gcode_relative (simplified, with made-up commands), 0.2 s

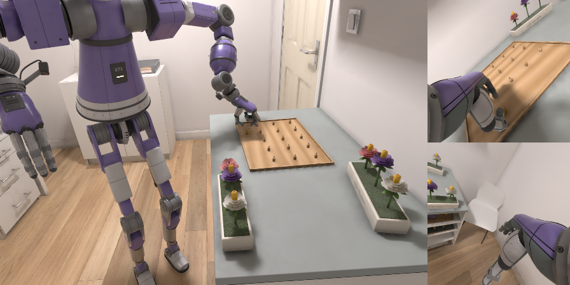R 379 -302 272, 0 0 -100, 100 0 0, 96, tips 15 -12 123, 21 106 124, 4 106 125, -13 107 122. L 227 438 47, 0 0 -100, -76 -65 0, 14, tips 17 -26 107, 18 -68 108, 7 -43 74, -10 -40 66. Base. Camera 994 -301 542, -72 52 -47, 61 79 -6

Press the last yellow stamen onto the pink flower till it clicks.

T2 G91 G1 X-4.1 Y4.4 Z-6.2 A0.0 B0.1 C0.6 S14.3
